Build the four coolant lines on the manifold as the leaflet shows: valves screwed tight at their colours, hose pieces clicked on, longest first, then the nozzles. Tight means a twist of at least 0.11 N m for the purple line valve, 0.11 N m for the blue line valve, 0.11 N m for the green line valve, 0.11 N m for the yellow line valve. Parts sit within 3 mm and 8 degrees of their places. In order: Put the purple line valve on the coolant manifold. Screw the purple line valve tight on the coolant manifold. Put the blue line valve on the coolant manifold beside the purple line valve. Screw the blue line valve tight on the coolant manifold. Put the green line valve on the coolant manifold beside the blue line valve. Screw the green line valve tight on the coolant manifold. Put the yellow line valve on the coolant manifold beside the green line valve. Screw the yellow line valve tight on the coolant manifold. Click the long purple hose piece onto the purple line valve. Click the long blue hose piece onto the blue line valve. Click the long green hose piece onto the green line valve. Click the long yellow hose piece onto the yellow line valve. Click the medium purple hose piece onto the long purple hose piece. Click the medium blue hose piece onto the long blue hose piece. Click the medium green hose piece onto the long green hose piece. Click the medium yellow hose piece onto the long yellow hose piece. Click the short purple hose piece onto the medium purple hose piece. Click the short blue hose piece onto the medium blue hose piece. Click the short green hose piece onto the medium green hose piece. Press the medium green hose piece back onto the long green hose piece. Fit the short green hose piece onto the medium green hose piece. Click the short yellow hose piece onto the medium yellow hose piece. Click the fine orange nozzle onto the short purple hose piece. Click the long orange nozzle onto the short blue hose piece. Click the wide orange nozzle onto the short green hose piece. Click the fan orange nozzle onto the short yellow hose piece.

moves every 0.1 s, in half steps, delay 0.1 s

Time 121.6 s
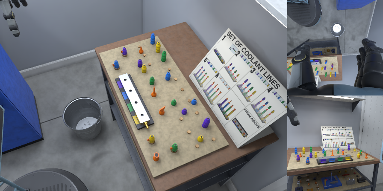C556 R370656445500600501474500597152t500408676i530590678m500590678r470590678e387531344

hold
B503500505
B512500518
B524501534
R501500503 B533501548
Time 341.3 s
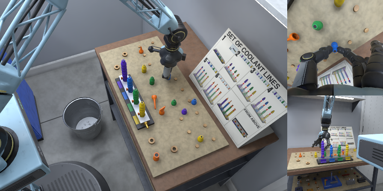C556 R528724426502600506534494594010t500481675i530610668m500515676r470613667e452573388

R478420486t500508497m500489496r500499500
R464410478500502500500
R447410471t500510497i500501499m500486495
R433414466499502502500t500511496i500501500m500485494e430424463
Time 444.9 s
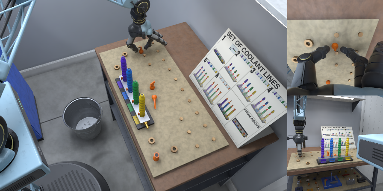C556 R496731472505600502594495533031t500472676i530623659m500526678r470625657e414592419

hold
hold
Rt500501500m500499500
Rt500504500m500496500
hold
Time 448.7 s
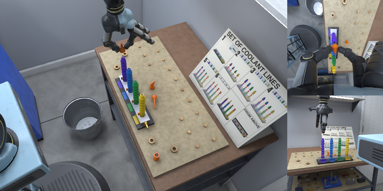C556 R476674418505600502593494535015t500480676i530621660m500518678r470618663e391534373

R500516500499498502500
R502528501498500503500
R503536502498500503500
R500536503
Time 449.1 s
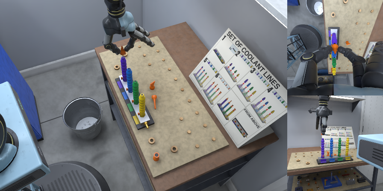C556 R477678418504600501593496536015t500480676i530621660m500518678r470618663e392536376

R500528500
R498522499
R498518499
R500516500
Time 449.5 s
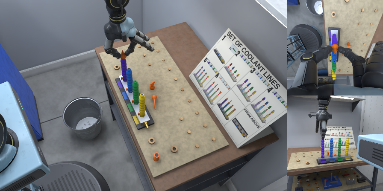C556 R476684418503600500593497536014t500480675i530621660m500518678r470618663e395539380

R500516500
R500518500
R500520500
hold
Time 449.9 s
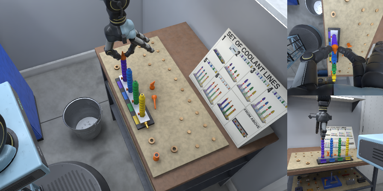C556 R477686418503600501593497536014t500479675i530621660m500517677r470618663e396540381

hold
R498506499502500497500
R498500499502500494500
R498492499e482496497
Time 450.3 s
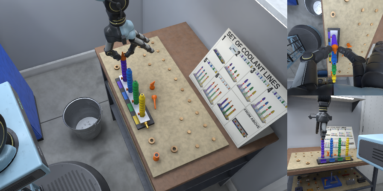C556 R476686418505600502593495536015t500479675i530621660m500517677r470618663e396539380

R498488499
R500490500i500499500m500495499r500499500
hold
Rt500504499i500499500m500497499
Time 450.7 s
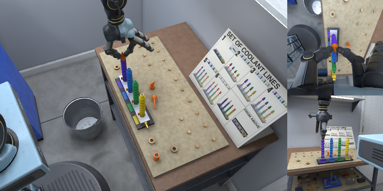C556 R476684418506600502593494536008t500482675i530620661m500514677r470617663e393539380

Rt500505499i500497503m500495499r500500501
Ri500496503m500494498r500499501
R498496499t500505498i500495504m500492497r500497502
Rt500507498i500498501m500491497r500500499
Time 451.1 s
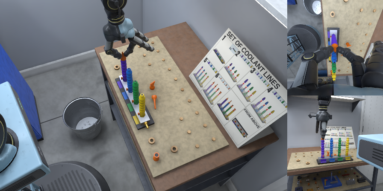C556 R476684418506600502593494536007t500483675i530616664m500514677r470616664e393539380

R500496500i500498501m500490496r500505496
Rt500508497i500498502m500489496r500506495
Rt500508497i500497502m500487495
Rt500509496m500486494r500504497
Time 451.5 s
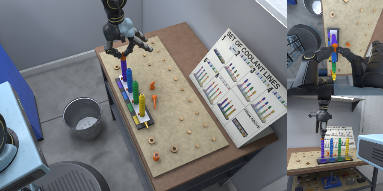C556 R476684418506600502593494536004t500485675i530614666m500512677r470613667e393538379

Rt500510496m500486494r500504497
R501498498t500511496i500498501m500485494
R501496498m500484493
R500494500t500512495i500498502m500482492r500501499
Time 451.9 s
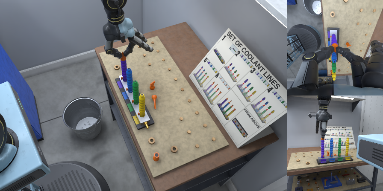C556 R476684418506600502593494536002t500486674i530611668m500511677r470614666e393538379

R500496500t500513495i500498502m500481492
Rt500513494i500497502m500480491r500501499
Rt500514494i500498501m500479490
Rt500515493i500498501m500478489r500502498
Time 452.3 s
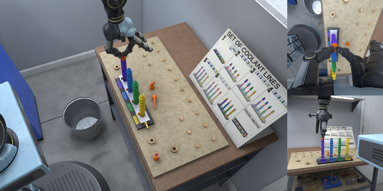C556 R476683418506600502593494536000t500487674i530607670m500510677r470611668e393538379

R498498499i500498501m500477488
R500496500t500516492m500475487r500503498
R500496500t500517492i500498501m500474486r500504497
R500496500t500518491i500498501m500472485
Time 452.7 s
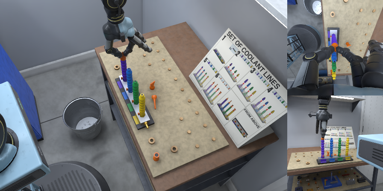C556 R476683418506600502593494536001t500486675i530606671m500511677r470610669e393538379

hold
Rt500520490i500497502m500470483r500497502
Rm500469483r500495503
Rt500512495i500499501m500482492r500498501
R500498500t500501500i500501499m500498500r500502498
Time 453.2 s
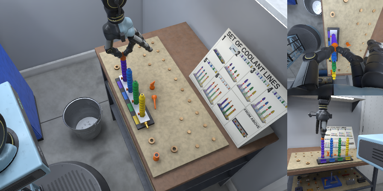C556 R476683418506600502593494536002t500486675i530603672m500512678r470610669e393538379

Rt500499500i500502499m500501500r500504497
hold
R500492500t500500499m500500499
R500480497t500499499m500500499r500501500
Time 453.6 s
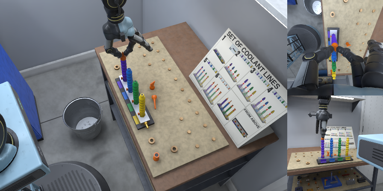C556 R476683418506600502593494536006t500484676i530605672m500514678r470612667e393538379

R502462497500502500500t500496499m500504499
R508440493500506500500t500491500i500509494m500509500r500505496
R526432482500516503500t500488501i500514490m500512501r500508494
R560444459500530507500t500487501i500514490m500512501r500509493e520498497
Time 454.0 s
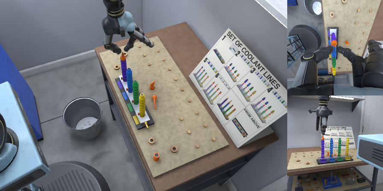C556 R477675418506600502594494534013t500481675i530607670m500517677r470614666e391535374

R588480445498536509500t500492501i500511491r500507494
R594528443497530508500i500507494
R588566445499520504500t500498500r500502498
R573592455i500503498r500504496
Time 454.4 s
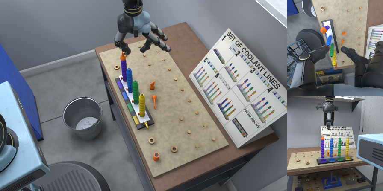C556 R493670407501600500599499512035t500470676i530622659m500529678r470622660e400537377

R556608462500502500500e574554547
R541616471e570560547
R531618481e566558539
R521612485r500503497e561554532
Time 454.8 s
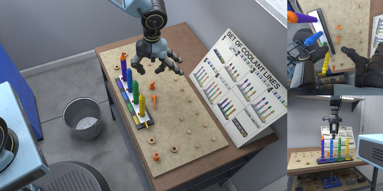C556 R506693399499600500600501508037t500468676i530625657m500529678r470622660e417549387

R512600491
R505584496
R504566498
R501548498r500503497
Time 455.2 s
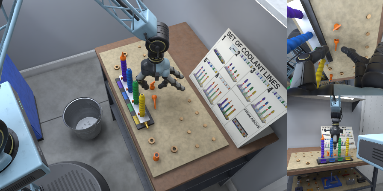C556 R509715396499600500600501508037t500468676i530625657m500529678r470621660e430560393

R498530499
R498512499
Rr500503497
hold
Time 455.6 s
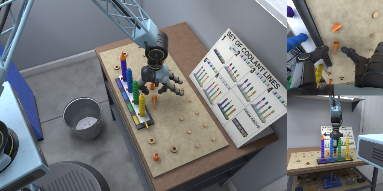C556 R509722396500600500600500508037t500468676i530625657m500529678r470620661e433564394

Rr500503497
R503504500r500503497
R504510498501502498500r500503497
R505520496r500503497
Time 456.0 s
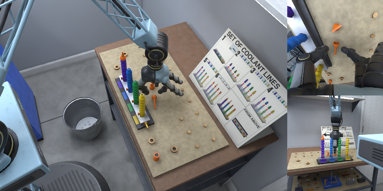C556 R509722396500600500600500508037t500468676i530625657m500529678r470617663e434564394

R505532496500502500500e513524512
R505538496r500505496
R503536500
R501526498r500506495
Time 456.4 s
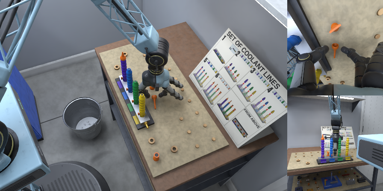C556 R510729396500600500600500507037t500468676i530625657m500529678r470617663e437569396

R498518499r500505496
R499510502r500505496
R500504500
hold
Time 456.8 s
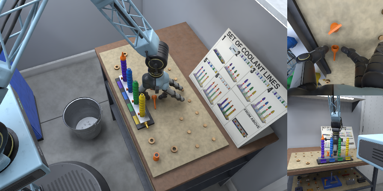C556 R510733395500600500600500507037t500468676i530625657m500529678r470624658e439571396

hold
R500502500m500501500r500502498
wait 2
Rt500503500m500497500r500502498
Rt500504500m500495500
hold
Rt500505500m500495500
Rt500505500m500495500
